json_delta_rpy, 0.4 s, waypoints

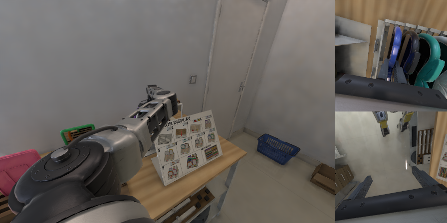R 323 -109 405, 0 0 -100, 0 100 0, 110. L 390 660 191, 0 0 -100, 9 100 0, 15. Base. Head 55 25. Camera 93 76 563, 52 74 -42, 82 -57 0

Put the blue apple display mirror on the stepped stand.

{"right": {"position": {"x": -0.1, "y": -0.2, "z": 0.0}}, "left": {"position": {"x": 0.8, "y": -0.5, "z": -1.6}, "grip": 0.27}}
